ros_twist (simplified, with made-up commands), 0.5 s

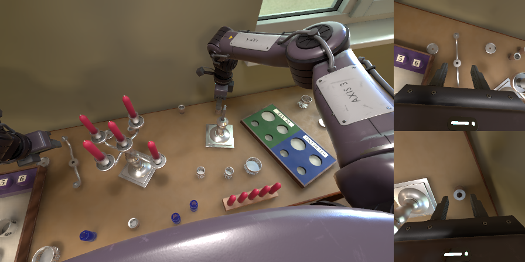R 632 -237 847, 0 0 -100, 92 -39 0, 46. L 485 358 953, 48 10 -87, 20 -98 0, 49. Base. Camera 125 -15 1439, 54 -13 -83, -23 -97 0

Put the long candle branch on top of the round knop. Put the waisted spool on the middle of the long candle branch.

right_twist: {linear: {x: 0.001, y: 0.000, z: -0.001}, angular: {x: 0.00, y: 0.00, z: 0.00}}
right_gripper: {position: 0.046}
left_twist: {linear: {x: 0.049, y: 0.019, z: -0.190}, angular: {x: 0.00, y: 0.00, z: 0.21}}
left_gripper: {position: 0.049}
cmd_vel: {linear: {x: 0.000, y: 0.000}, angular: {z: 0.000}}
